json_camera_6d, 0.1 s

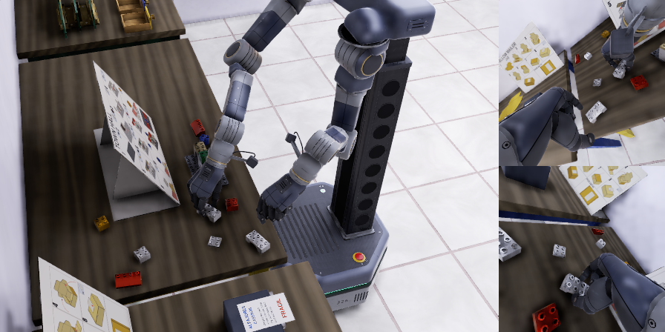R -117 122 1634, -3 74 67, -61 52 -60, 16, tips 15 24 124, 15 64 125, 6 44 70, -10 40 62, -21 39 56. L 66 129 1521, -2 72 69, 89 -30 34, 35, tips 15 -12 124, 15 -81 126, 6 -44 74, -10 -40 66, -22 -39 60. Base. Camera 1243, 1 -72 -69
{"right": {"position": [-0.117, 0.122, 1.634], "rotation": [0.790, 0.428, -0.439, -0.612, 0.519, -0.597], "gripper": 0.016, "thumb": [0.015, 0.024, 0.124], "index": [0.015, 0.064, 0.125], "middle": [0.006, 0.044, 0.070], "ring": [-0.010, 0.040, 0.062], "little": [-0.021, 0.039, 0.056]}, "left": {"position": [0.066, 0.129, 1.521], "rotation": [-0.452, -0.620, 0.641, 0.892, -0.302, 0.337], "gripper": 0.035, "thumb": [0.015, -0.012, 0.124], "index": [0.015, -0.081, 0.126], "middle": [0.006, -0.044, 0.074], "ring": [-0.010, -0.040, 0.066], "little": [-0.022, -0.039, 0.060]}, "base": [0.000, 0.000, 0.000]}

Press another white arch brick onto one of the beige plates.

{"right": {"position": [-0.118, 0.099, 1.618], "rotation": [0.780, 0.437, -0.449, -0.626, 0.513, -0.588], "gripper": 0.001, "thumb": [0.017, 0.043, 0.120], "index": [0.018, 0.047, 0.120], "middle": [0.006, 0.044, 0.067], "ring": [-0.010, 0.040, 0.059], "little": [-0.020, 0.040, 0.054]}, "left": {"position": [0.063, 0.131, 1.523], "rotation": [-0.468, -0.615, 0.635, 0.884, -0.314, 0.347], "gripper": 0.034, "thumb": [0.015, -0.012, 0.124], "index": [0.015, -0.082, 0.126], "middle": [0.006, -0.043, 0.073], "ring": [-0.010, -0.040, 0.066], "little": [-0.021, -0.039, 0.060]}, "base": [0.000, 0.000, 0.000]}
